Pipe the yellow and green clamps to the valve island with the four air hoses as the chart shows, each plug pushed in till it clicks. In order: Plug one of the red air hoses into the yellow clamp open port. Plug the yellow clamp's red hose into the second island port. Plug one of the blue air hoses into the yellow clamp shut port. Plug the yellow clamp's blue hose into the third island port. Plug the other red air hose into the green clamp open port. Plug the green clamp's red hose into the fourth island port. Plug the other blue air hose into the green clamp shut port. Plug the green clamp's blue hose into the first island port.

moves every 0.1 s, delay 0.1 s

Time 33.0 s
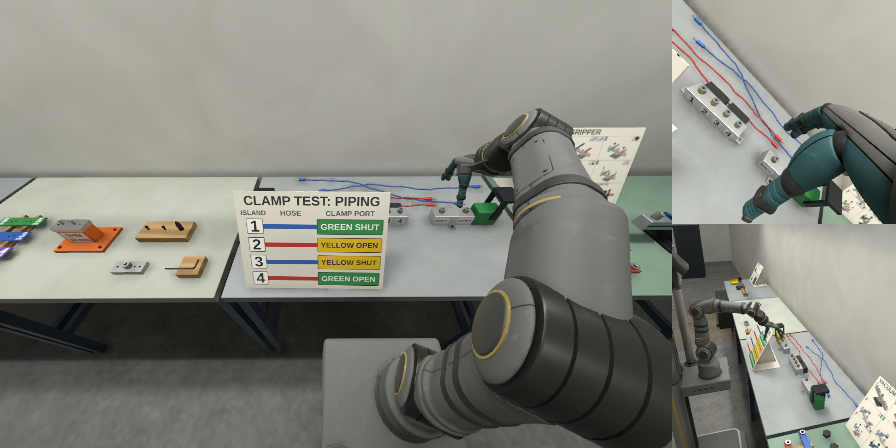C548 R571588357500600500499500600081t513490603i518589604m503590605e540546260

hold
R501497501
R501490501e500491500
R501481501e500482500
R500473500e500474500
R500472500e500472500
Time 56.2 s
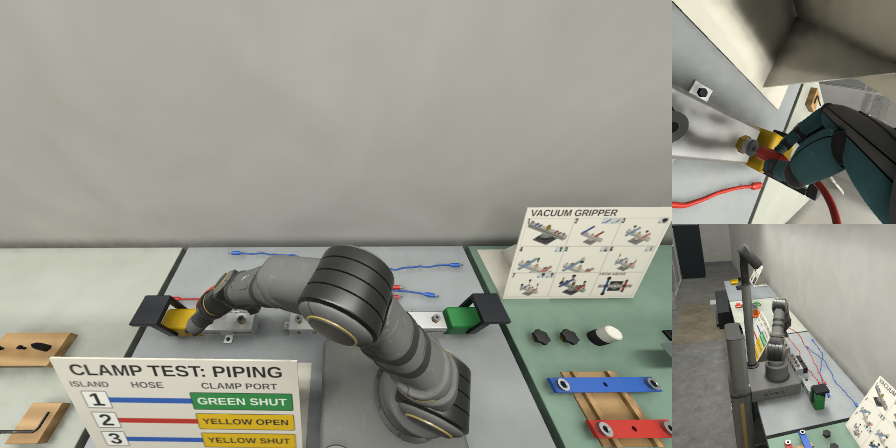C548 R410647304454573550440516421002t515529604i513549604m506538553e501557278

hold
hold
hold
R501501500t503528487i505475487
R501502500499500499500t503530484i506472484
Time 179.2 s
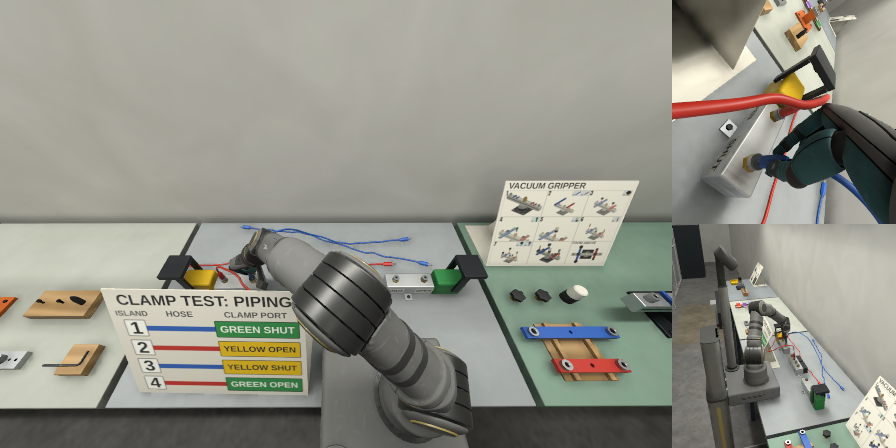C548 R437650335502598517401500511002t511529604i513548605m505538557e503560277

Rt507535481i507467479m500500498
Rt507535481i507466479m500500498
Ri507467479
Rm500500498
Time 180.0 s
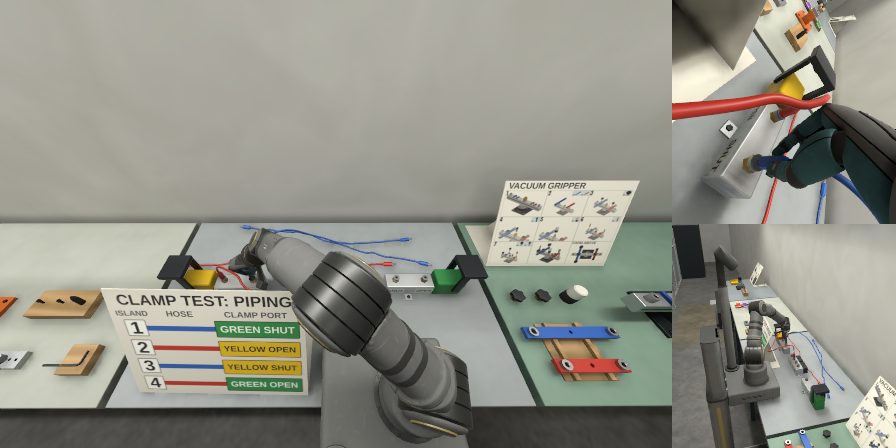C548 R437650335502598517401500511002t510528604i514547605m505539554e503560277

hold
hold
hold
hold
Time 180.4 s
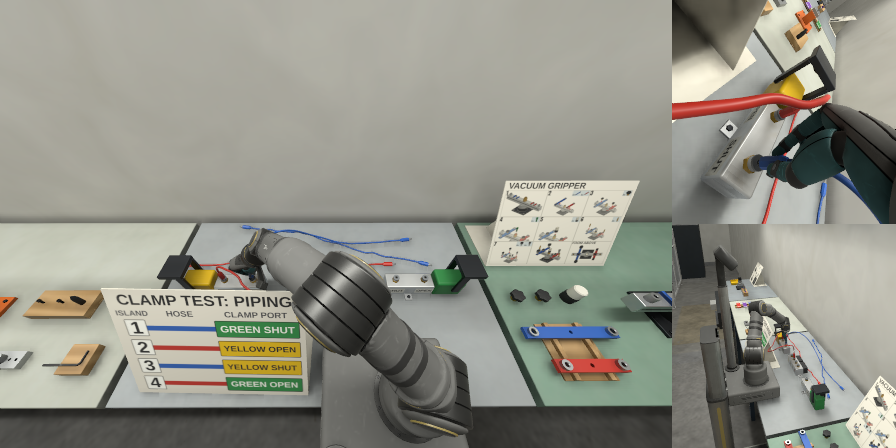C548 R437650335502598517401500511002t510528604i514547605m505539554e503560277

hold
hold
hold
hold
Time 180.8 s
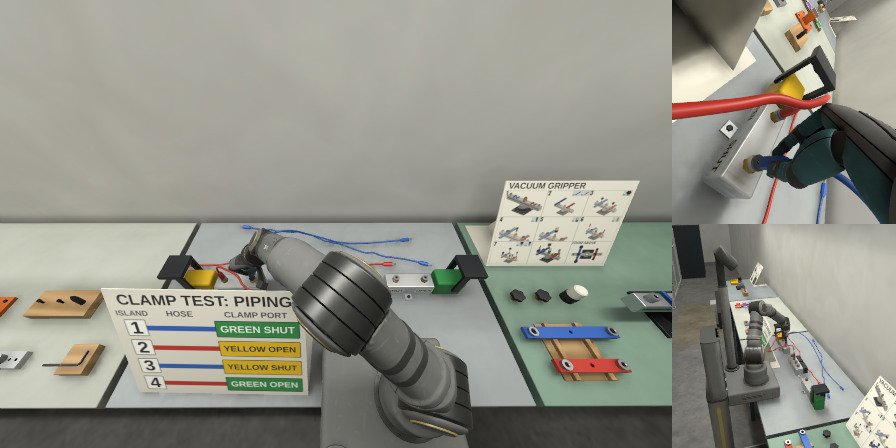C548 R437650335502598517401500511002t510528604i514547605m505539554e503560277

hold
hold
hold
hold
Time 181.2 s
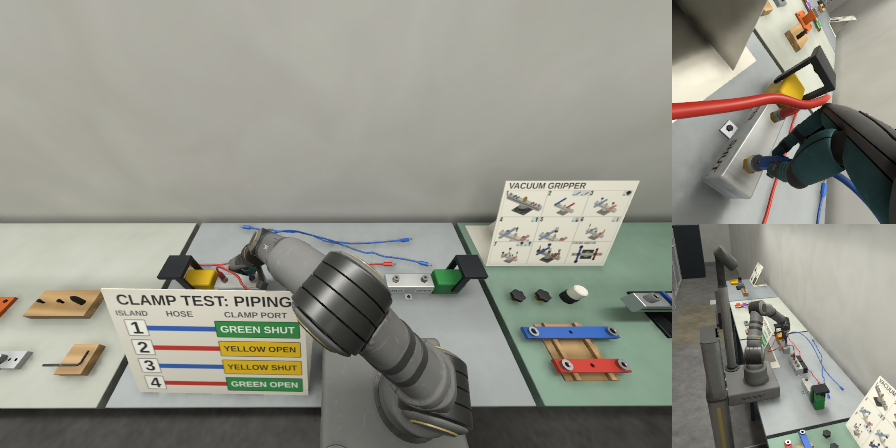C548 R437650335502598517401500511002t509528604i514547605m505539554e503560277

R500501500
R499501499
hold
R500502499
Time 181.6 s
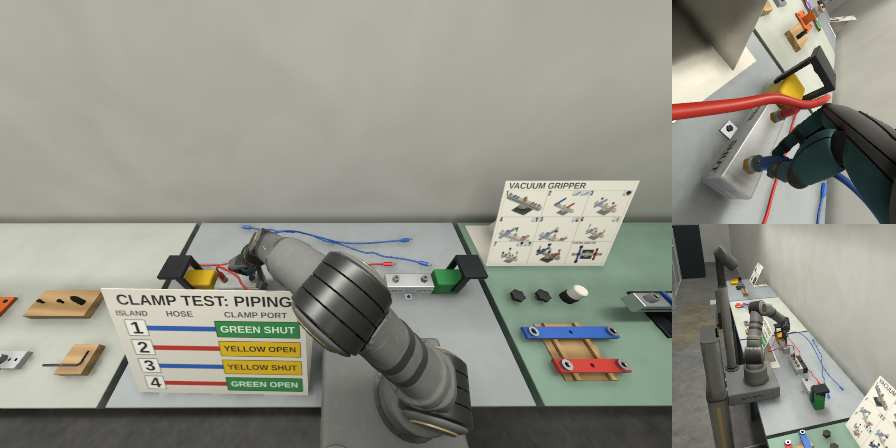C548 R436651335502598517401500511002t509528604i514546605m505539554e503560277

hold
hold
hold
hold
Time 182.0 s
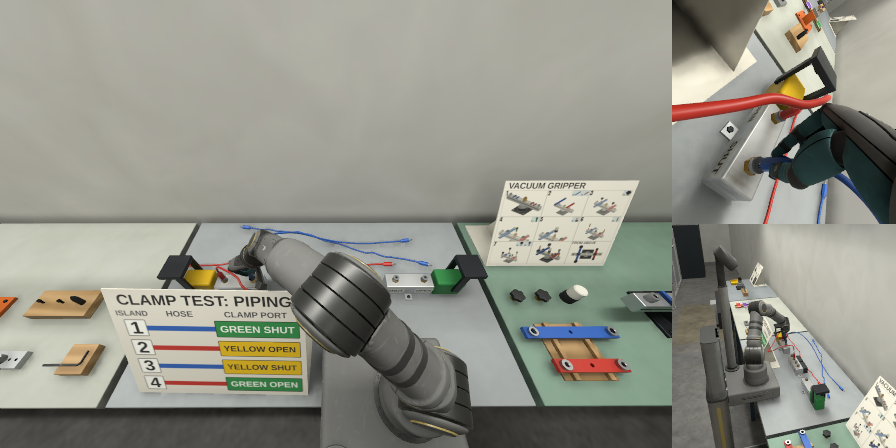C548 R436651334502598517401500511001t507529604i514545605m505539553e503560277

hold
R500502500
hold
R500503500
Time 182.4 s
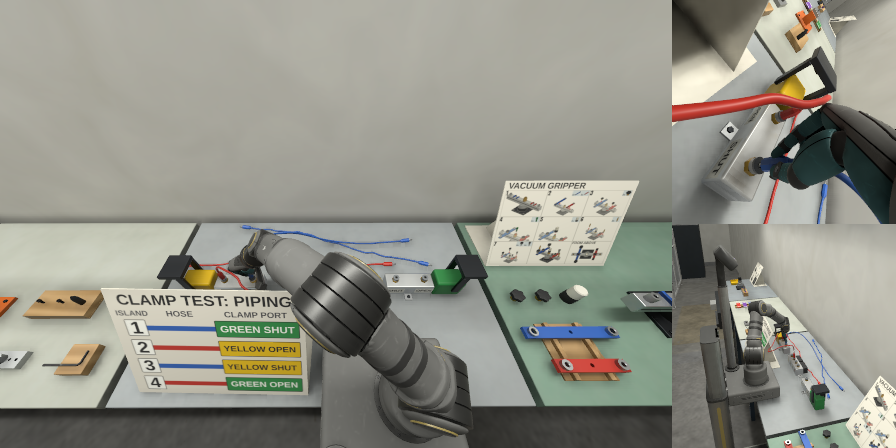C548 R436651334502598517401500511001t506529604i514545605m505539553e503560277

R500504500
R500506500
R501507500
hold
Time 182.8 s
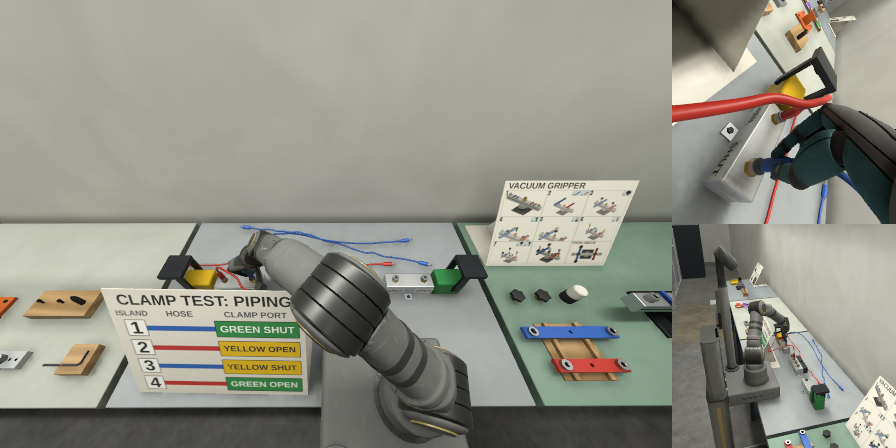C548 R436651334501598517401499511000t505529604i514545605m505539553e503560277

hold
R501506501
hold
hold
R501503501t512532485i505473483m500499499
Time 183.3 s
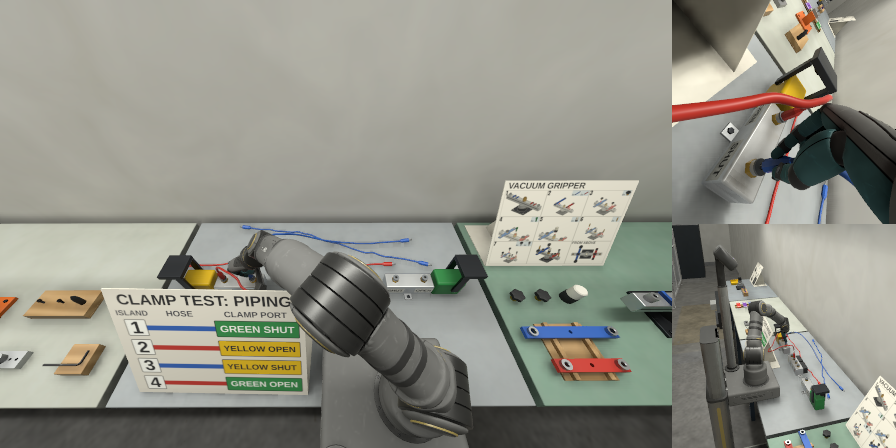C548 R435651334501598518401499511000t504529603i514544605m505539553e503560277

R501501501t512529487i505474485
Rt511522492i503482491m500498502
Rt510506498i500499498m500499503
R501501501t509495501i498511501m500497507
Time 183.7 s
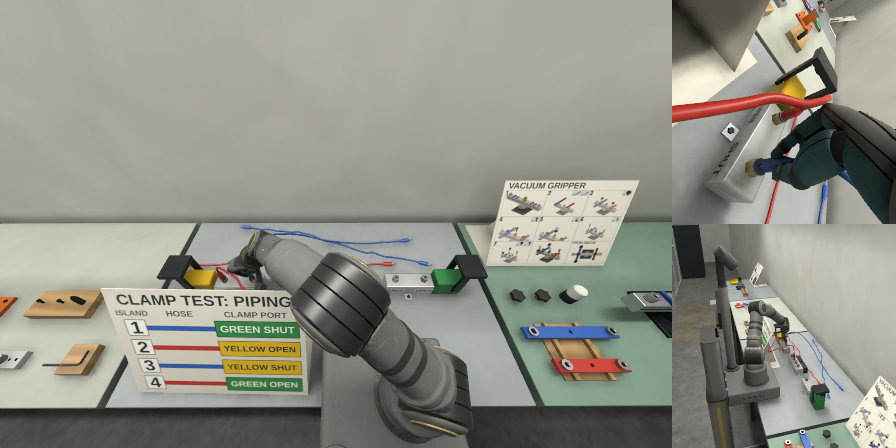C548 R436651334501598517401500511000t504529603i515544605m505538553e503560277

Rt509493501i498513501m500499507
Rt507494501i498513501m500500507
Rt502496500i499506500m500501505
Rt500499500i500501500m500501504
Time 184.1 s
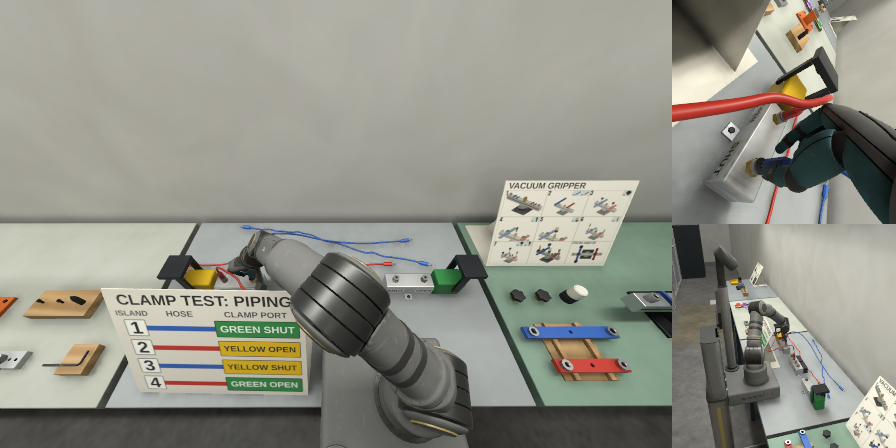C548 R436651334502598517401500511011t513523604i513556605m505536560e503560276

Ri500498500m500501504
R501499503496500500500
R502498506493500501500
R503497508489500501500
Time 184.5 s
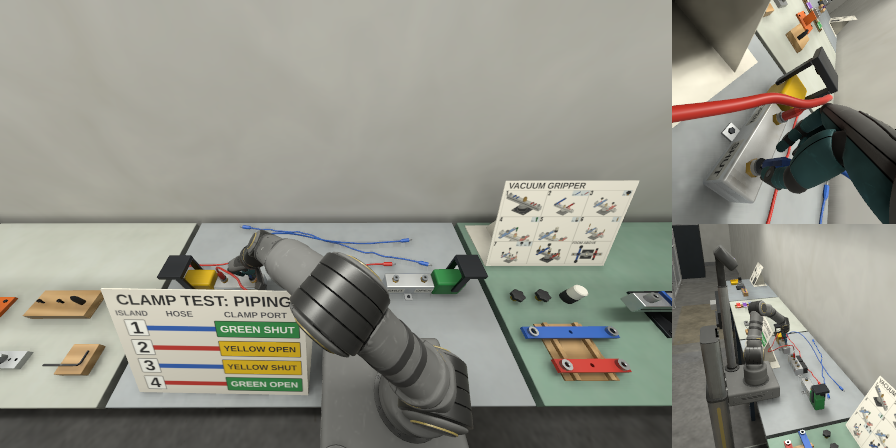C548 R436651334502599516401500511012t513522604i513557605m505536564e503560277

R504497509487500501500
R504497509488500501500m500501501
R504497509490500501500
Rm500501500
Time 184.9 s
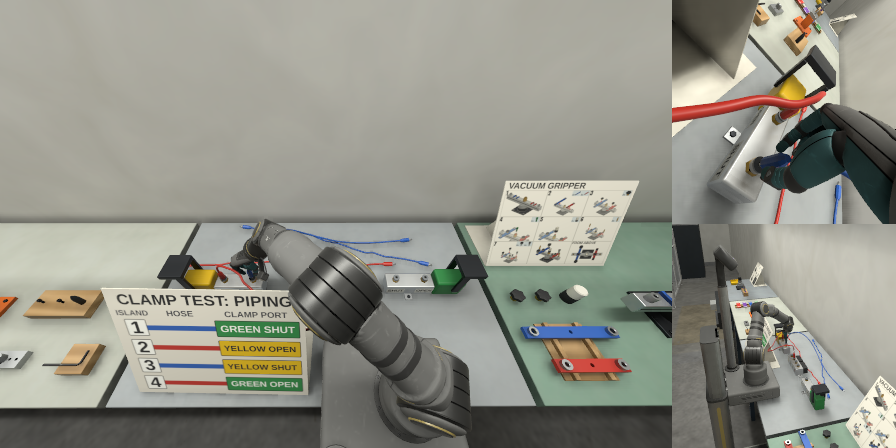C548 R437650336501600503401500511012t513522604i513557605m505537565e502562280

Rm499500499
hold
R502499504499500500500m500500498
Rm500500498
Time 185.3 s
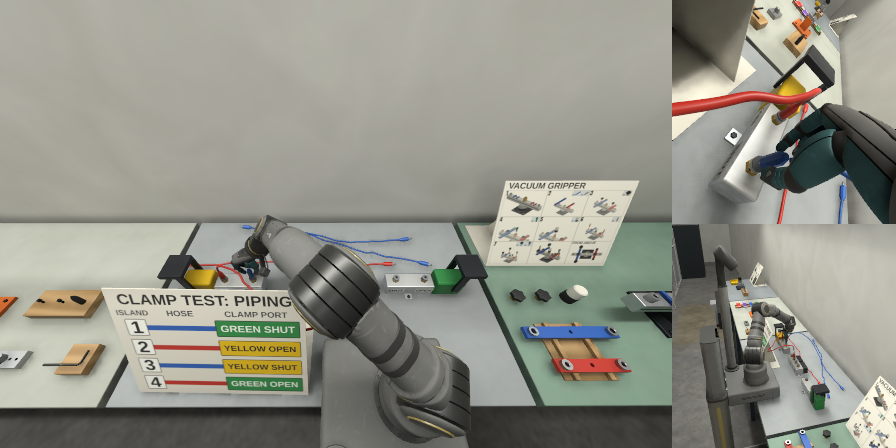C548 R437650336500600499401500510012t513522604i513556605m505537564e501563282

Rm500500498
hold
hold
Rm500499499
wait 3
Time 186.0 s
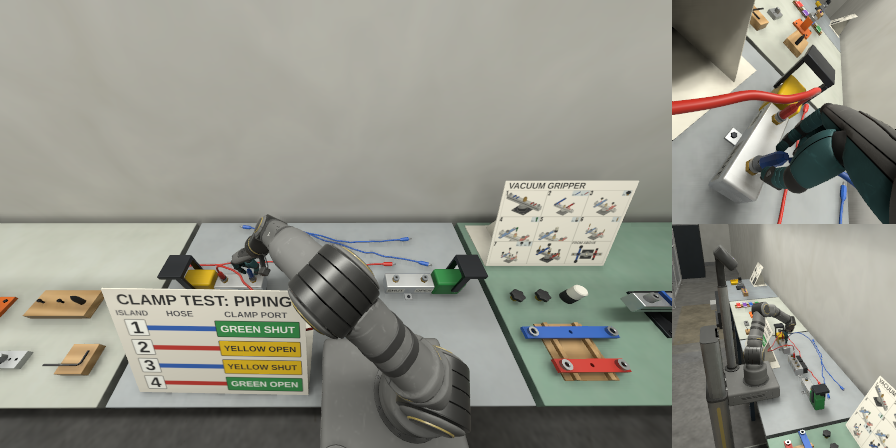C548 R437650336500600499401500510012t513522605i513556605m505537562e501564282

hold
hold
hold
R502499503500501501500
R502499503500504500500m501500500
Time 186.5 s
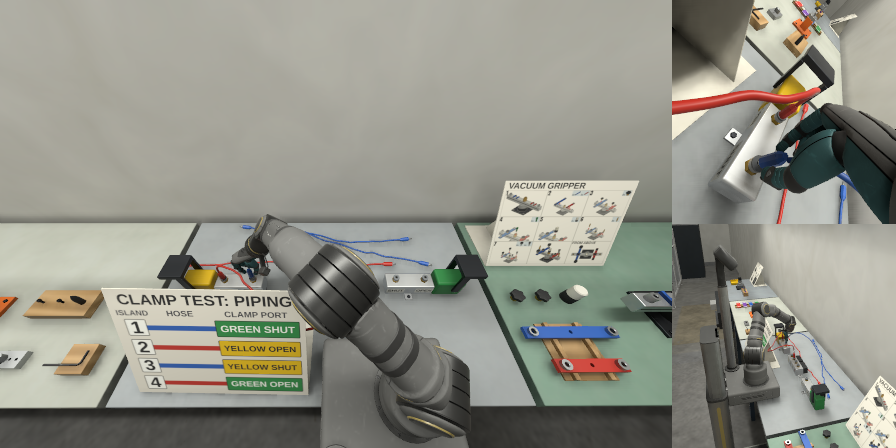C548 R437650336500600499401500510012t513522605i513556605m505536562e501564282

R502499503500508500500
R501499503501512500500
R501499503501514500500m500500501
R502499503502515500500
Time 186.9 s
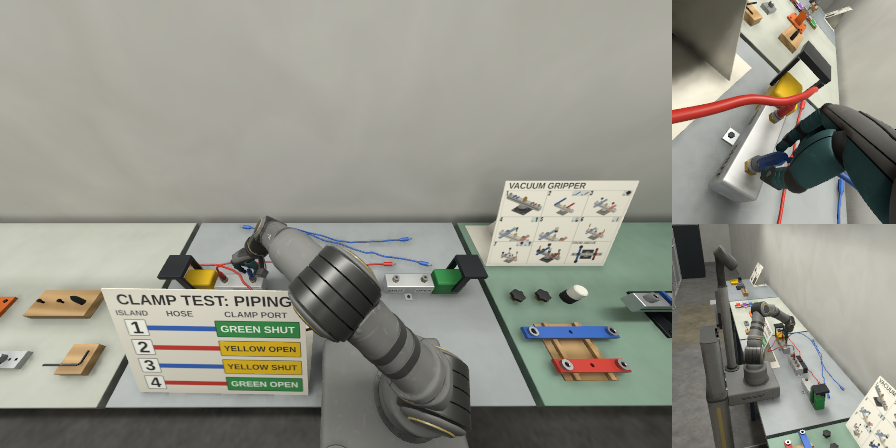C548 R437650336500600499401500517012t513522605i513556605m506536562e502563280

R502499503502515500500
R502499503502513500500
R502498503501510500500
Rm499500500
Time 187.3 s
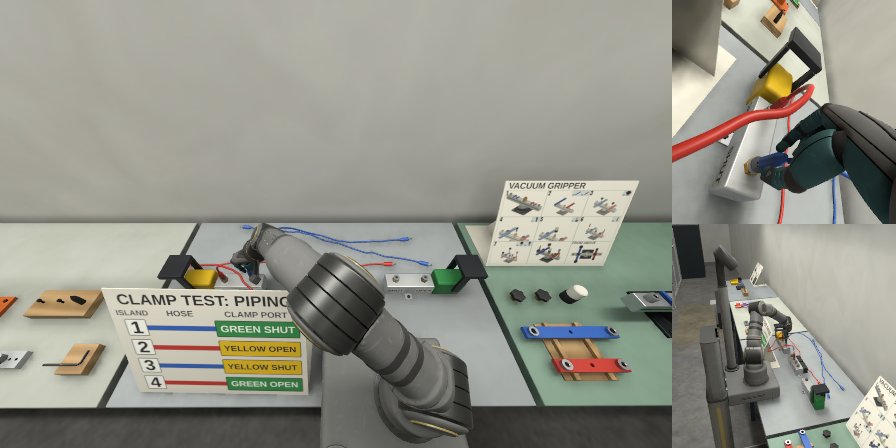C548 R437650336500600501405500532012t513522605i513556605m506536563e502561277

R502499503500504500500
R502499503
hold
hold
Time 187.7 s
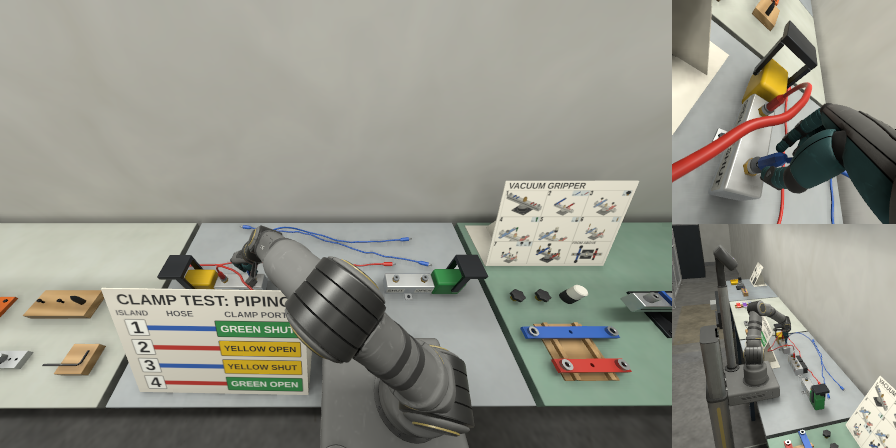C548 R437650336501600502407500537012t513522605i513556605m505536563e502561276

Rm500501500
hold
Rm500500499
hold
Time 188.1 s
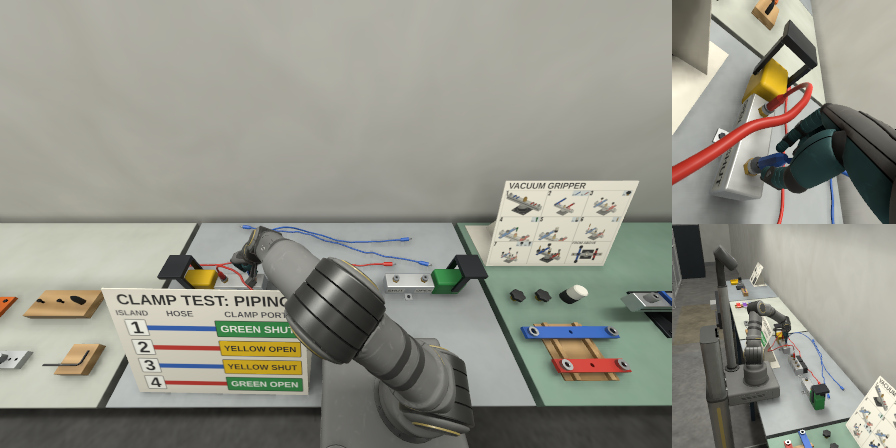C548 R437650336501600502407500537013t513522605i513556605m505537563e502561275

hold
hold
hold
hold
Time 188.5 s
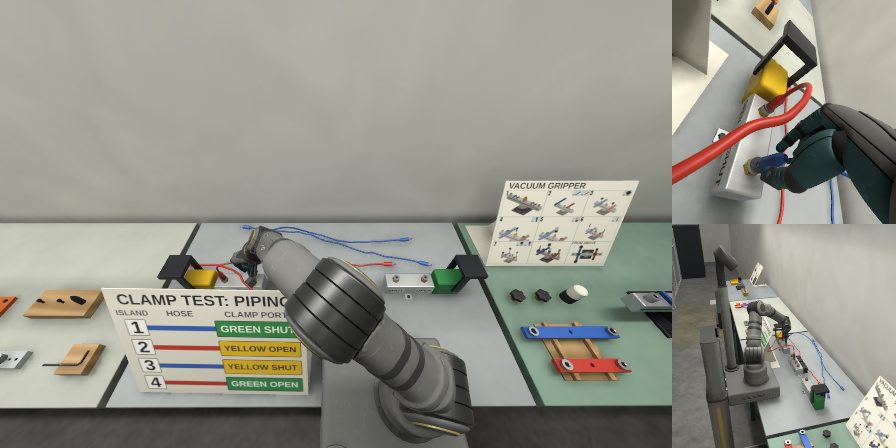C548 R437650336501600502407500537012t513522605i513556605m505537562e502561275

hold
hold
hold
hold
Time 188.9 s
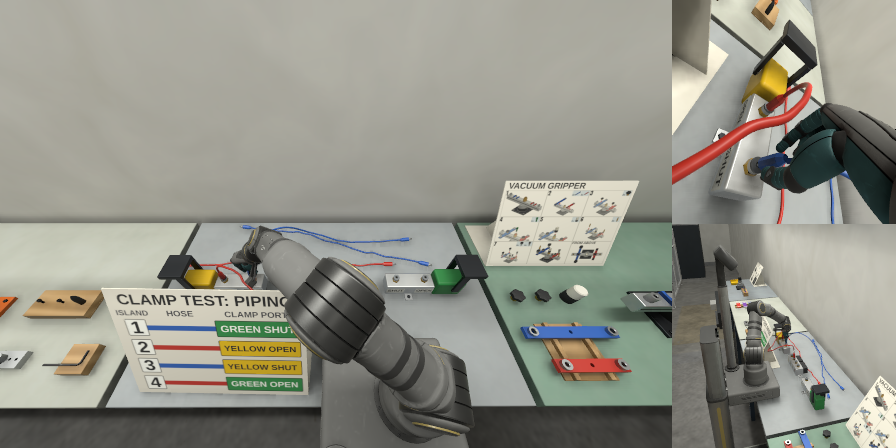C548 R437650336501600502407500538012t513522605i513556605m505537562e502561275

Rm501499500
hold
hold
hold
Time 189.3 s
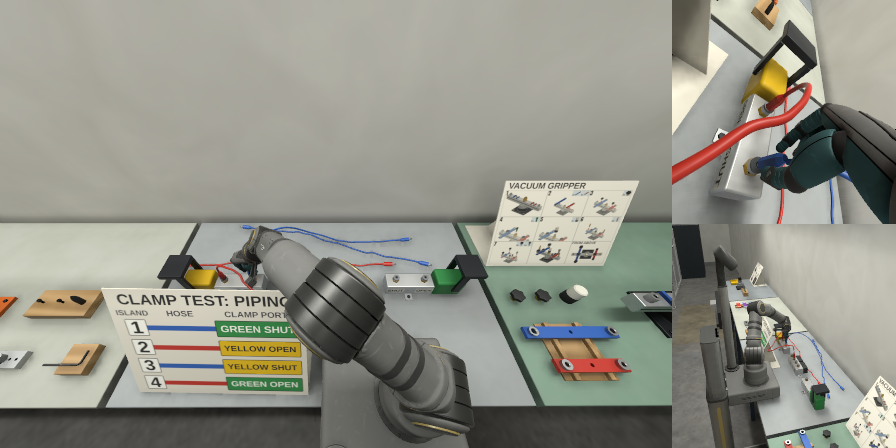C548 R437650336501600502407500538012t513522605i513556605m506536563e502561275

hold
hold
hold
Rm499500500
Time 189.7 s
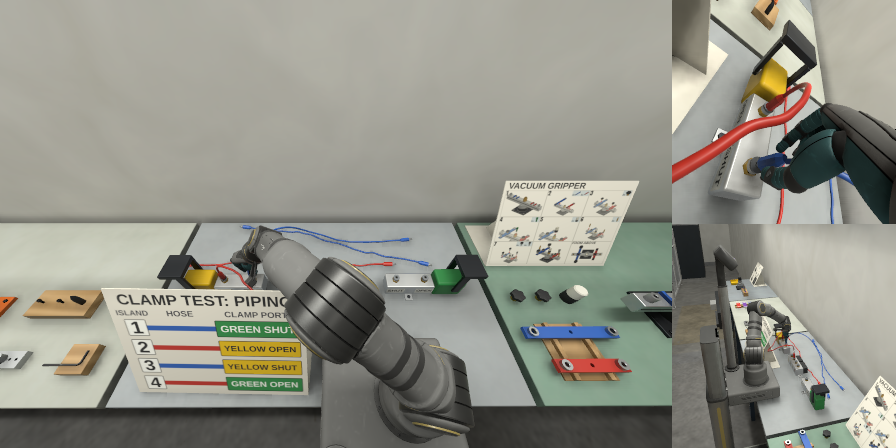C548 R437650336501600502407500538012t513522605i513556605m506536562e502561275

R503499504
R504499505m499501500
R504499506
hold
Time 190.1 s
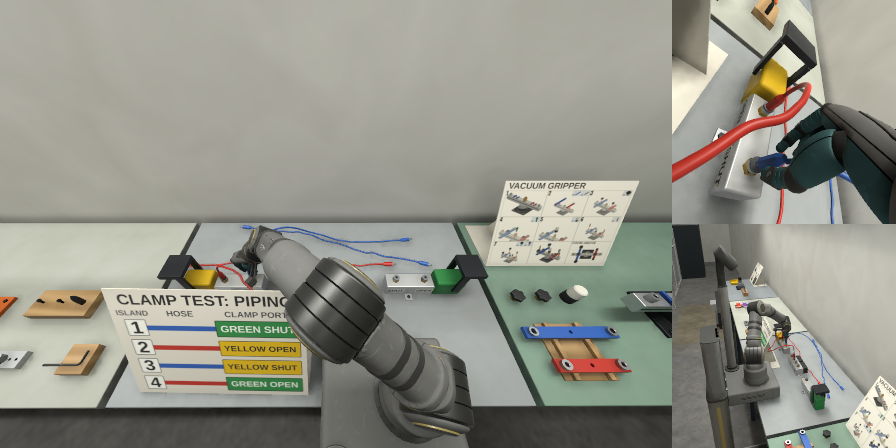C548 R437650336501600502407500537012t513522605i513556605m505537563e502561275

hold
hold
Rt499505500i500495500m500499500
hold
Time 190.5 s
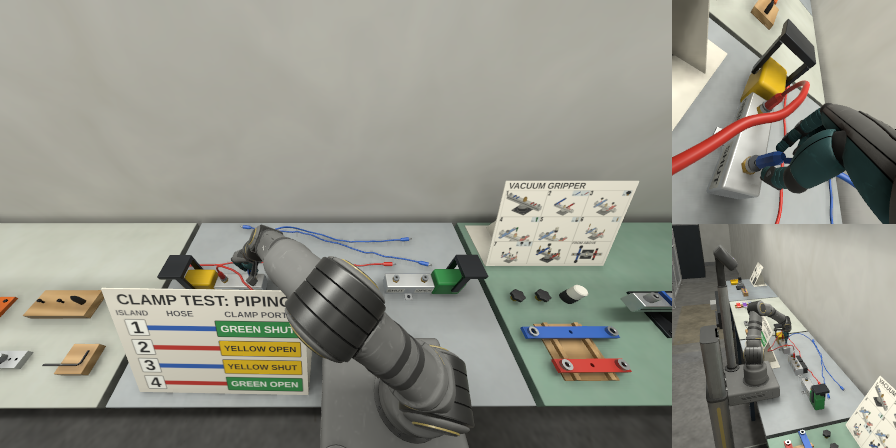C548 R437650337501600502407500537013t513522605i513556605m505537563e502561276

Rt500505500i501494500
Rt500505500i500494500
Rt501500500i500494500
Rt501506498i501495498
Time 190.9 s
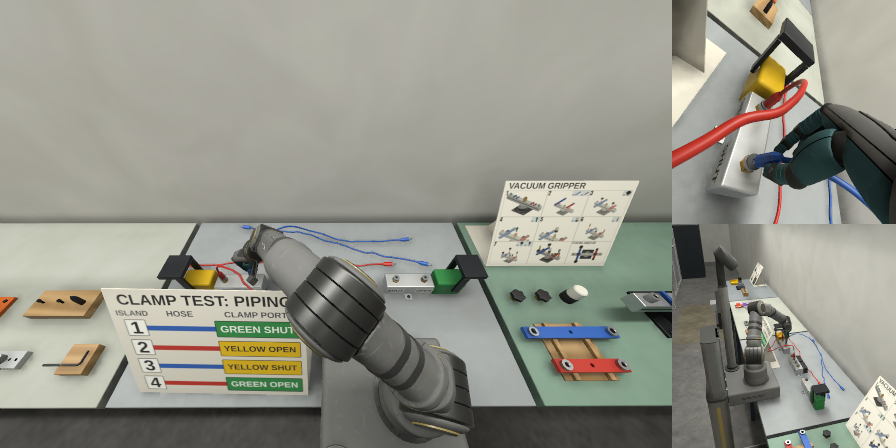C548 R437649337501600502407500538005t512526605i513550606m505537562e502561276

Rt502516495i503486494m500500498
Rt502525491i504479490m500500497
Rt502526490i504477489
Rm500500497
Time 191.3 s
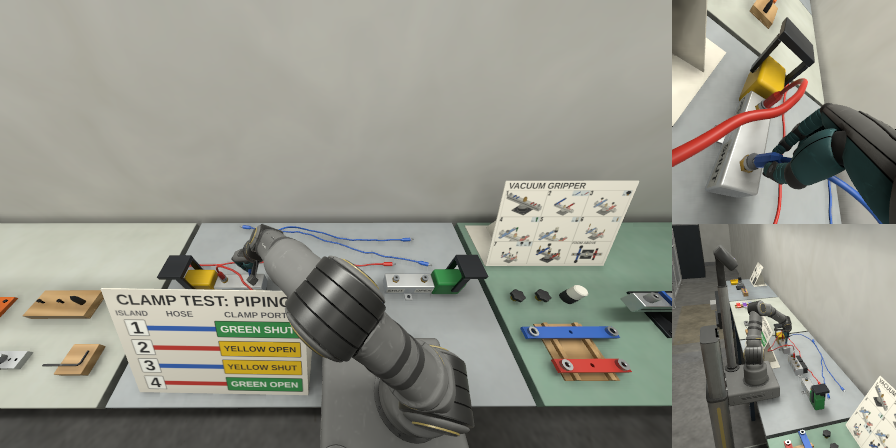C548 R437650337501600502407500538003t513527605i514547605m505537561e502561276

hold
R501500500i504479490m500500497
R500500498t502520493i503484493
R499500497t502522492i503483492
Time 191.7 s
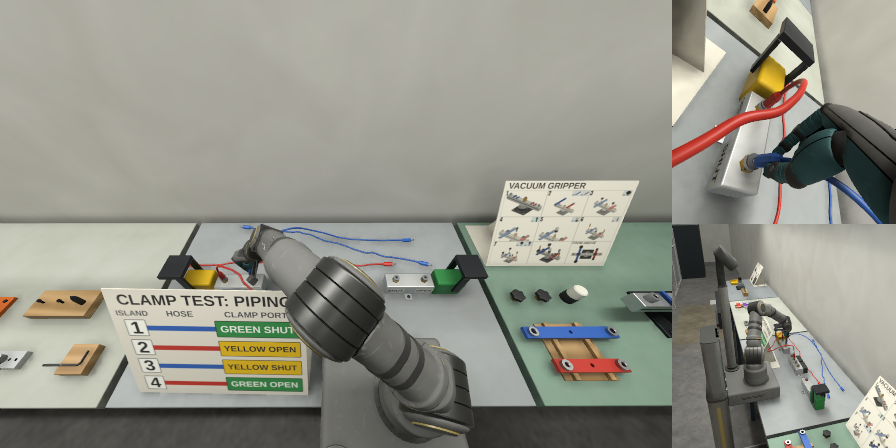C548 R437650337501600502407500538003t512526605i514547605m505537558e502561276

R499500497t503524491i504481491m500500497
Rt503526490i504479490
Rt504526490
Rm500500498
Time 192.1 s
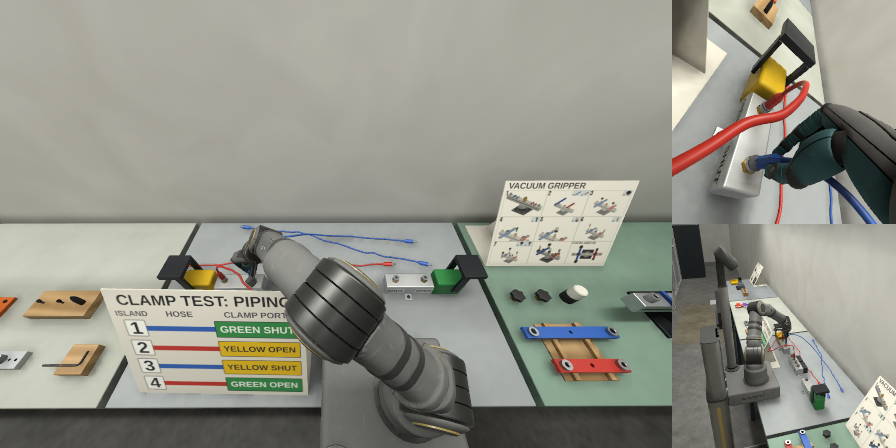C548 R437650336501600502407500538003t511526605i514547605m505538557e502561275

Rm500500498
hold
hold
hold
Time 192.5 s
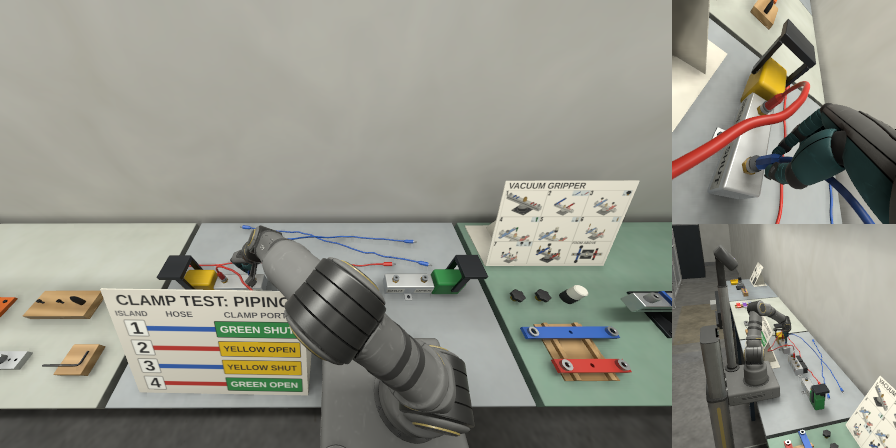C548 R437650336501600502407500538004t511526605i514546605m505539555e502561275

hold
hold
hold
R499500499
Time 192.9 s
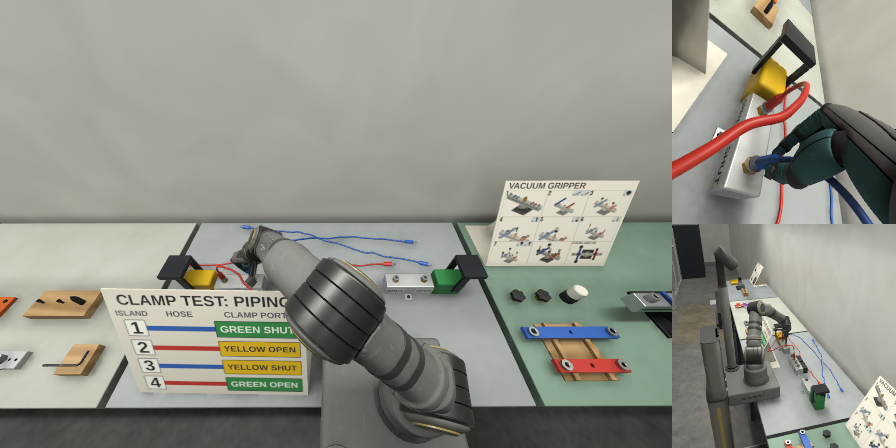C548 R437650336501600502407500538004t511526605i514546605m505539555e502561275

R498500499
R497501498
R497501498
hold
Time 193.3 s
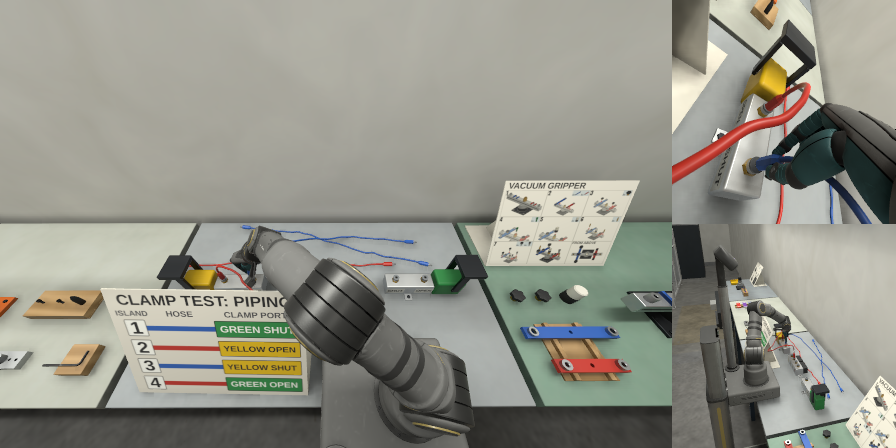C548 R436650336501600502407500538004t510526605i514546605m505539555e501561275

R498501499
R499501500
hold
hold
